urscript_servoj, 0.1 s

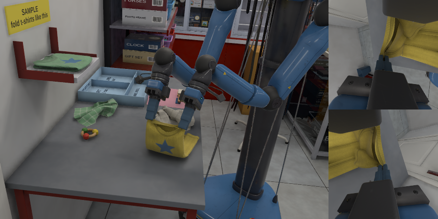R joints -5 19 105 12 -90 -102, 632 -125 973, 53 25 -81, 77 26 58, 3. L joints -33 22 100 -24 -94 -48, 593 -7 973, 58 12 -81, -77 -25 -58, 4. Torso joints 676. Base. Camera 1290 507 1443, -68 -59 -43, -68 73 7
servoj([-0.0789, 0.3276, 1.8345, 0.2095, -1.5714, -1.7743]) # right
rq_move(247) # right
servoj([-0.5746, 0.3795, 1.7513, -0.4260, -1.6461, -0.8399]) # left
rq_move(245) # left
set_torso([0.676])
set_base([0.000, 0.000, 0.0000])

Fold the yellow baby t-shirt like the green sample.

servoj([-0.0804, 0.3535, 1.8108, 0.2100, -1.5819, -1.7700]) # right
rq_move(253) # right
servoj([-0.5576, 0.3979, 1.7398, -0.4077, -1.6528, -0.8518]) # left
rq_move(252) # left
set_base([0.000, 0.000, 0.0001])
